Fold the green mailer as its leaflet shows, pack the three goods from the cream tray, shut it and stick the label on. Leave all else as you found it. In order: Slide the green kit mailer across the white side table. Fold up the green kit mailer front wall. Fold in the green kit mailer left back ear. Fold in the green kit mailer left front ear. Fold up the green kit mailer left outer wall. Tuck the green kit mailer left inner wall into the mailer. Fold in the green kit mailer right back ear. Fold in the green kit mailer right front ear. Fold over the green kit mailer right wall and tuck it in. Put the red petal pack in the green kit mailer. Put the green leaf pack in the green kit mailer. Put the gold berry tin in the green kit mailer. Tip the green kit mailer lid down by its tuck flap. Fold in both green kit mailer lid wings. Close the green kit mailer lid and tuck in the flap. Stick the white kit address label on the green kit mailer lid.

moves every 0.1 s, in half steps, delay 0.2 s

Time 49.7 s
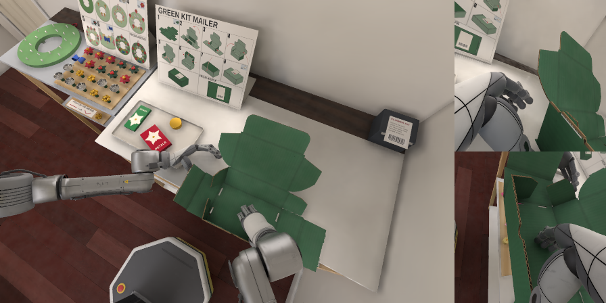C565 R512675256513596477458526587104t507473625i525628625m506629625r488630621e527598164 L476672314581538455449506414084t510500634i525400635m507400635r489399632e350625279

L533484489455510510500t501494500i500505500m500505500r500504500
L535484487459510512500t500497500i500501500m500501500r500505500
L525482488473506511500t500492501i500503500m500502500
L517478486485502507500t501488500i500506500m500503499r500506500
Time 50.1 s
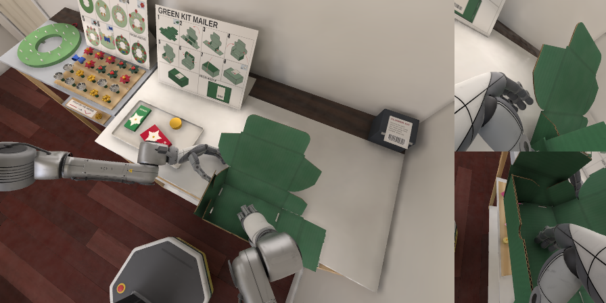C565 R512675257513596477458526587104t507473625i525628625m506629625r488630621e527598163 L483669311576525439445474421078t511497634i525403635m507403635r489402632e355614294

L513478485488498505500t501485500i500508500m500505500
L511480485492498505500t500486499i500508500m500505500r500505500
L507486487500498500500t500487499i500509500m500507500r500505500
L501492492506498495500t500489498i500509499m500508499r500507500
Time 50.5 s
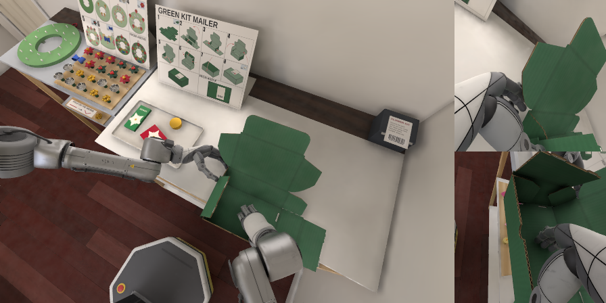C565 R512675257513596477458526587104t507473625i525628625m506629625r488630621e527598163 L486664308574520436446462425061t513485634i525409635m507407635r489408632e359608301

L499496490507500491500t500489498i500509499m500508499r500508500
L497496490509500491500t500490499i500508499m500507500r500508500
L497496490509498491500t500491499i500507499m500506500r500506500
L499498490509498491500t500491499i500507499m500505500r500505500
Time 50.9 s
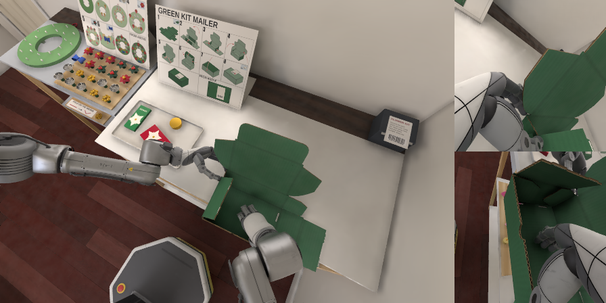C565 R512675257513596477458526587104t507473625i525628625m506629625r488630621e527598164 L486662306575520437445466424042t514475633i525419635m506416634r489417632e357610299

L501498488509498489500t500491499i500506500m500505500r500505500
Rm500506500 L501496488509498489500t500492499i500506500m500504500r500504500
L501496488507498491500t500493499i499505500m500504500r500504500
L501498488507498491500t500493499i499506499m500504500r500505500
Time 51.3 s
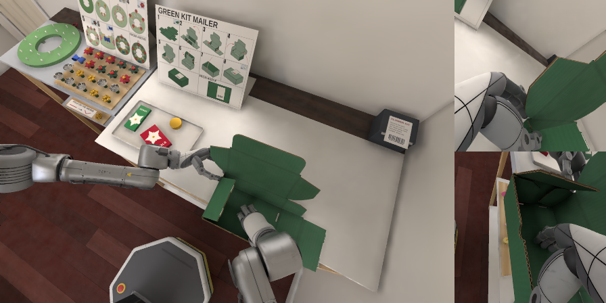C565 R512675257513596477458526587104t507473625i525628625m506629625r488630621e527598164 L486661304577519439443476421025t516467632i525426635m506424634r489425632e354616292

L501498488509498491500t500495499i500505499m500504500
L501496488509498491500t499495499i500505499m500504500r500504500
L501494488509498489500t499496499i500505499m500503499r499503500
L501496488507498491500t499496499m500503499r499503500
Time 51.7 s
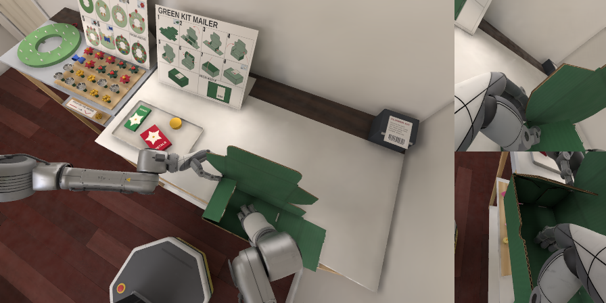C565 R512675257513596477458526587104t507473625i525628625m506629625r488630621e527598164 L485661303578519441443483420016t517461631i524430634m506428634r489429632e353619288

L499498492505500493500t499498500i500504500
Lt499501501i500502500m500501500r500502500
Lt498504502m500500501r501502499
Lt498505502i500500501m500500501
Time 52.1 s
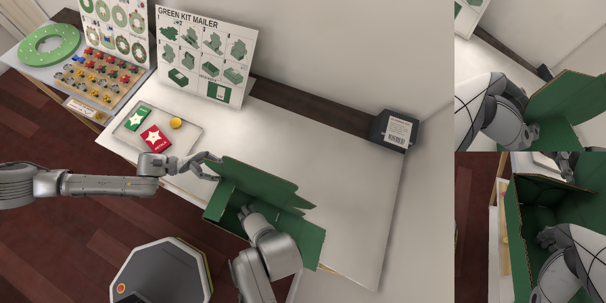C565 R512675257513596477458526587104t507473625i525628625m507629625r488630621e527598164 L485660301579517442443490419008t518457630i524434634m506431634r488432632e353622284

Lt498507503i500499501
L504504496498496498500
L506506495497492494500t498508502i500497500m500498501r500496500
L505506493497492492500
